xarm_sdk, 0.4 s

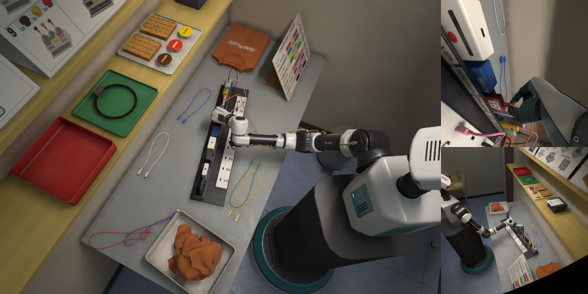R 477 -592 124, -16 -71 -68, 97 -26 4, 0, tips 16 40 124, 17 57 126, 7 45 63, -10 42 56, -22 42 51. Base. Camera 562 215 1352, -5 -45 -89, -100 7 2
arm.set_servo_cartesian([476.8, -591.5, 124.3, 176.9, 47.1, 72.8])
arm.set_gripper_position(0)
arm.move_thumb(15.6, 39.5, 123.7)
arm.move_index(16.6, 56.6, 125.7)
arm.move_middle(6.8, 45.4, 62.9)
arm.move_ring(-9.8, 42.5, 56.2)
arm.move_little(-21.7, 41.8, 50.9)
base.move(0.0, 0.0, 0.0)

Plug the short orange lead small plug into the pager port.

arm.set_servo_cartesian([475.9, -585.5, 118.0, 172.5, 59.1, 68.8])
arm.move_thumb(17.5, 52.6, 118.7)
arm.move_index(18.5, 42.7, 119.7)
arm.move_middle(6.8, 45.4, 62.7)
arm.move_ring(-9.9, 42.8, 56.7)
arm.move_little(-21.4, 41.8, 50.9)
